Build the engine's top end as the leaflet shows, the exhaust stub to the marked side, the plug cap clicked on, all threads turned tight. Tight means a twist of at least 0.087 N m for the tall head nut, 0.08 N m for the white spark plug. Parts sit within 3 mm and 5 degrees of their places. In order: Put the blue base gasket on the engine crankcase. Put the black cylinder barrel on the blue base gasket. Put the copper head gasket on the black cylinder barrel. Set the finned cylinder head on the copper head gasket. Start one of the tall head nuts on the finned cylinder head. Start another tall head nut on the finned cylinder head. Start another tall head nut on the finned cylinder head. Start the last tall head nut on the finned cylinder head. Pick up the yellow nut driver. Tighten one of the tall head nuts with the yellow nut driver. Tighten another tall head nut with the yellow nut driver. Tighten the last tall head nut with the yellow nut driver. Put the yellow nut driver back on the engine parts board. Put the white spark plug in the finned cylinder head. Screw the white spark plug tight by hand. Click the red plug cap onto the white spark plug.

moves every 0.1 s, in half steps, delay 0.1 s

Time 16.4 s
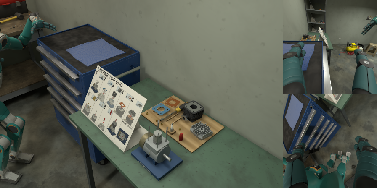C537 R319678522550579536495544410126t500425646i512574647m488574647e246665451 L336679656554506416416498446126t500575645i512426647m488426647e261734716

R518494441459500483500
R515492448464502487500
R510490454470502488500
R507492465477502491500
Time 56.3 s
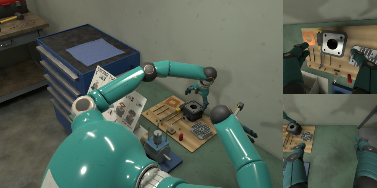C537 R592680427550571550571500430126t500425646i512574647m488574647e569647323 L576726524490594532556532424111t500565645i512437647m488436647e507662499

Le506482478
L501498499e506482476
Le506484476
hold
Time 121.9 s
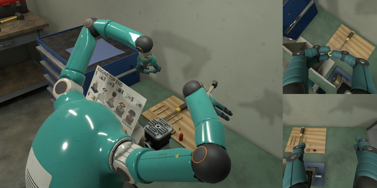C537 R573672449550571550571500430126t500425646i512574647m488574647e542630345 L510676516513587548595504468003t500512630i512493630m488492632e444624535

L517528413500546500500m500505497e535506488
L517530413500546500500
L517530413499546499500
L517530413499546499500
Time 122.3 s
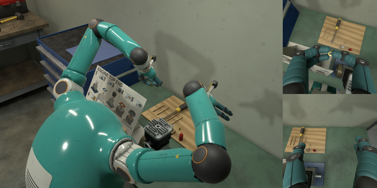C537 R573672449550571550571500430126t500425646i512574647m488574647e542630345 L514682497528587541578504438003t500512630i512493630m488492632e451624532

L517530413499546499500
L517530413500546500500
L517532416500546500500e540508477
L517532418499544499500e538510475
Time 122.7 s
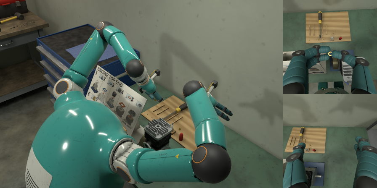C537 R573672448550571550571499430126t500425646i512574647m488574647e542630345 L517688478541587529553504415003t500512630i512493630m488492632e460626527

L515530430499532499500
L512528446500522500500
L508522464500512500500
L503516481
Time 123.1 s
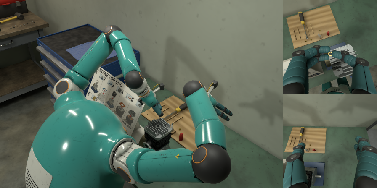C537 R573672448550571550571499430126t500425646i512574647m488574647e542630345 L520694462547587518530503405003t500512630i512493630m488492632e469628522

L501508493
L500502500497500500500
L500500500
hold
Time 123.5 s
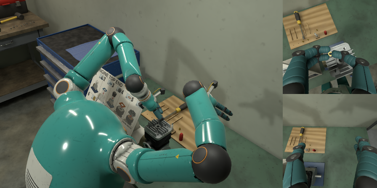C537 R573672448550571550571500430126t500425646i512574647m488574647e542630345 L521697460547587517528503404003t500512630i512493630m488492632e471629520

hold
L499502501
L497504503
L494508503
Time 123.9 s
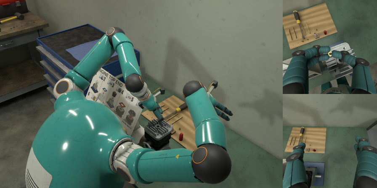C537 R573672448550571550571500430126t500425646i512574647m488574647e542630345 L521697460547587516528502404003t500512630i512493630m488492632e471629520

L493510505
L496514504501500499500
L499514501
L500512500
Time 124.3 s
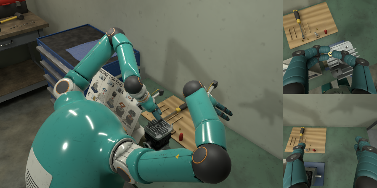C537 R573672449550571550571500430126t500425646i512574647m488574647e542630345 L520699461548586516528502404003t500512630i512493630m488492632e471630521

L500508500
hold
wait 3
L500502500
L500506500
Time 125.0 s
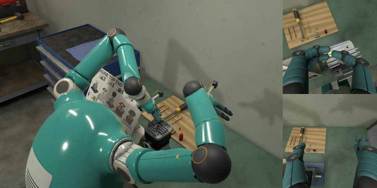C537 R573672448550571550571500430126t500425646i512574647m488574647e542630345 L519701461548586516528502404003t500512630i512493630m488492632e471630521

L500506500
L500506500
L500506500
L500506500
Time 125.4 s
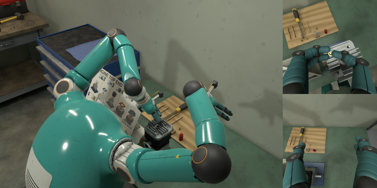C537 R573672448550571550571500430126t500425646i512574647m488574647e542630345 L519702461548586516528502404003t500512630i512493630m488492632e472631521

L500500500i500501500m500504498
hold
hold
hold
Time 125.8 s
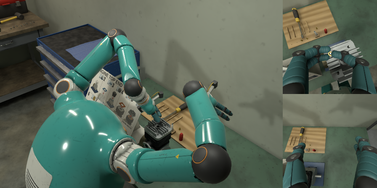C537 R573672448550571550571500430126t500425646i512574647m488574647e542630345 L519702461548586516528502404002t500512630i512494630m488492632e472631521

hold
hold
hold
Lt500499499m500502499
Lt500501500m500500499
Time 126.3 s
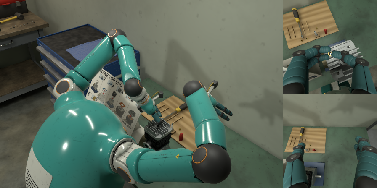C537 R573672448550571550571500430126t500425646i512574647m488574647e542630345 L520702461548586516528502404002t500512630i512494630m488492632e472631521

Lt500502500i500498500m500498500
Lt500503500i500496500m500497500
Lt500505500i500495500m500495500
Lt500507501i500493501m500493500
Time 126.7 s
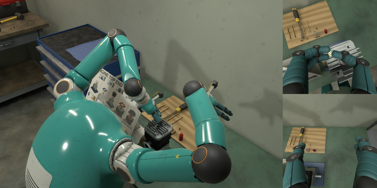C537 R573672449550571550571500430126t500425646i512574647m488574647e542630345 L520702461548586516528502404005t500513629i512492630m488490632e472631521

Lm500495499
Lt500504501i500496500
hold
hold
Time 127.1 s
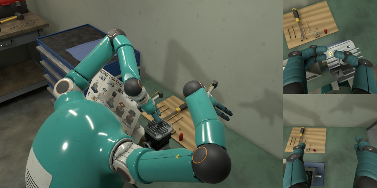C537 R573672448550571550571500430126t500425646i512574647m488574647e542630345 L519702461548586516528502404017t500518629i512486630m488484631e472631521

Lt500500501i500499500
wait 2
L499486501
L499470507500496500500t500502501i500498500m500498500
L501452528500482500500t500501500
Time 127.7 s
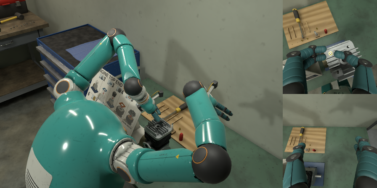C537 R573672448550571550571500430126t500425646i512574647m488574647e542630345 L519700461548586516529502404017t500519630i512484630m488484631e472631521

L500444554500468500500
L501448574499458501500t500499500
L501458582500452503500
L503462583501450501500
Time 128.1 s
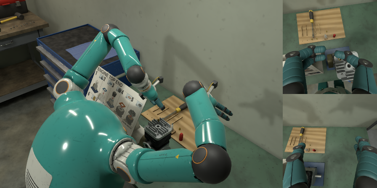C537 R573672448550571550571500430126t500425646i512574647m488574647e542630345 L520690471543587525547502412020t500519630i512483630m488482631e465627524

L503462583501450501500e471484509
L501464585501450501500
L503466583500450500500
L504470582500448500500
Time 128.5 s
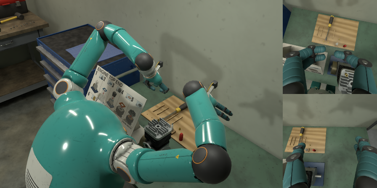C537 R573672448550571550571500430126t500425646i512574647m488574647e542630345 L520681492528587541579504439019t500518630i512483630m488482631e459624527

L502476578501450501500
L502498564501450501500
L504524549501450501500
L506558529501450501500e533516490
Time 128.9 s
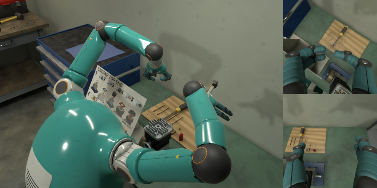C537 R573672448550571550571500430126t500425646i512574647m488574647e542630345 L521679507510587548596505472019t500518630i512483630m488482631e457624528

L506580514500450500500
L505592507500450500500
L503594508499452501500
L503594508500452500500
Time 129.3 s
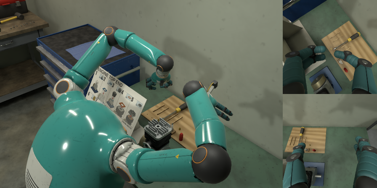C537 R573672448550571550571500430126t500425646i512574647m488574647e542630345 L521696510490587548599506509019t500518630i512483630m488482631e466630527

L503592508500450500500
L503592508499450499500
L502594510499452499500
L502594510499452501500
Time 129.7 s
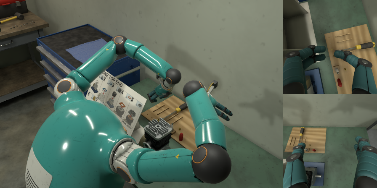C537 R573672448550571550571499430126t500425646i512574647m488574647e542630345 L521716512473587541589506545019t500518630i512483630m488482631e475642527

L502592510499452501500e528558499
L502592510499454499500
L502590510499458499500
L502580507499468499500
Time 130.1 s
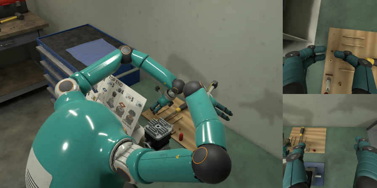C537 R573672448550571550571500430126t500425646i512574647m488574647e542630345 L521736514460587528568507573019t500518630i512483630m488482631e481655527

L502566504500482500500
L500544503501492499500
L500528500
L500512500
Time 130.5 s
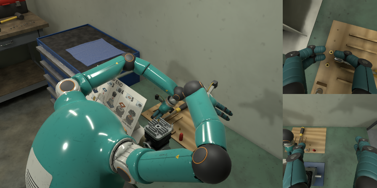C537 R573672448550571550571500430126t500425646i512574647m488574647e542630345 L521748514457587523558507581019t500518630i512483630m488482631e483665527

hold
hold
hold
L500504503
L499508504
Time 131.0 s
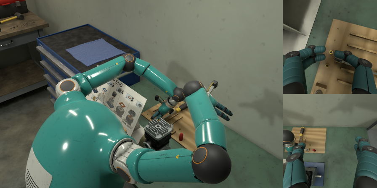C537 R573672448550571550571500430126t500425646i512574647m488574647e542630345 L521749514457587523558507581019t500518630i512483630m488482631e483666527

L496512504
L496510504
L499510504
L500510503
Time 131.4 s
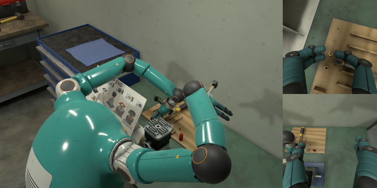C537 R573672448550571550571500430126t500425646i512574647m488574647e542630345 L521752515457587523558507581019t500518630i512483630m488482631e483667528

L500510500
L500510500
L500510500
L500508500
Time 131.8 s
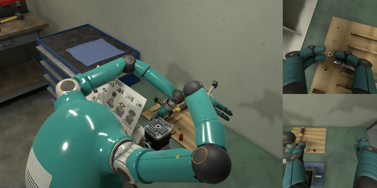C537 R573672448550571550571500430126t500425646i512574647m488574647e542630345 L521754515457587523558507581019t500518630i512483630m488482631e483668527

L500508500
L500508500
L500506500
L500500500
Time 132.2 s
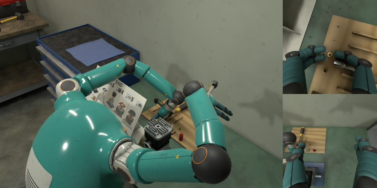C537 R573672448550571550571500430126t500425646i512574647m488574647e542630345 L521755515457587523558507581019t500518630i512483630m488482630e484669527

hold
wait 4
L500496497
L500492497t500495499i500504500m500504500
L500492500i500505500m500505500
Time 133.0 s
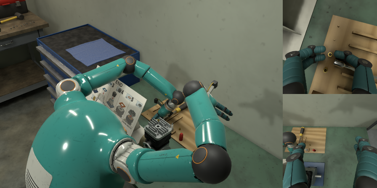C537 R573672448550571550571500430126t500425646i512574647m488574647e542630345 L521755515457587523558507581019t500518630i512483630m488482631e484669527

L500496500t500495500m500505500
Lt500497500i500505500m500505500
Lt500497500i500505500m500505500
Lt500497500i500505500m500505500
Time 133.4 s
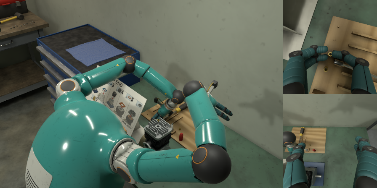C537 R573672448550571550571500430126t500425646i512574647m488574647e542630345 L521754515457587523558507581007t500513630i512489630m488488631e483668527

Lt500496500i500505500m500505500
Lt500501500i500505500m500501500
Lt500499498i500500499m500502498
Li500499499
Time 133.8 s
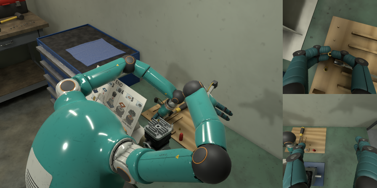C537 R573672448550571550571500430126t500425646i512574647m488574647e542630345 L521754515457587523558507581002t500512630i512494631m488491632e484668527

Lt500497498i500500499m500503498
Lt500497499m500503499
Li500501500
hold
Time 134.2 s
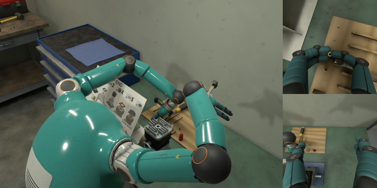C537 R573672448550571550571500430126t500425646i512574647m488574647e542630345 L521754515457587523558507581002t500511630i512494629m488490631e484668527

hold
L500498500
L500492500
L500474500
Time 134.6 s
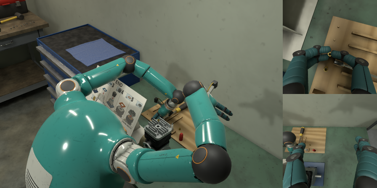C537 R573672448550571550571500430126t500425646i512574647m488574647e542630345 L521754515457587523558507581002t500511630i512494630m488490631e483668527

L499452499499502501500
L498422493501512501500
L498402485501524501500
L496394478500534500500
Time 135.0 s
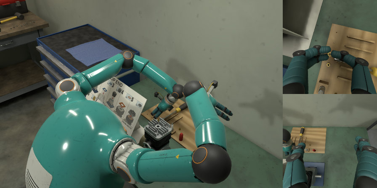C537 R573672449550571550571500430126t500425646i512574647m488574647e542630345 L520741514458587526563507577002t500511630i512494630m488490632e482662528

L493400475500542500500
L493406475501544501500
L495408476501544501500
L495408476501546501500
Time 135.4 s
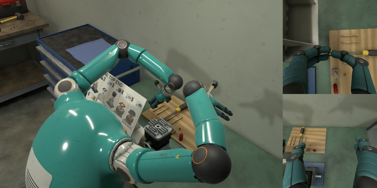C537 R573672448550571550571500430126t500425646i512574647m488574647e542630345 L519720510469587538584507554002t500511630i512494630m488490632e478647527

L493410475500546500500e469426480
L493410475500544500500m500505497e463420475
L493408475501544499500e462434482
L492410476501544501500e463450490
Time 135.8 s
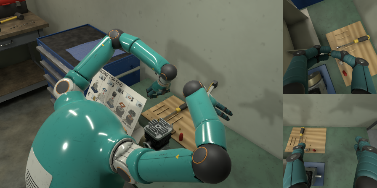C537 R573672448550571550571500430126t500425646i512574647m488574647e542630345 L519700505484587546597506523002t500511630i512494630m488490631e471632523

L493412475501544501500
L491434465500544500500
L489458450501544499500
L485486433501544499500
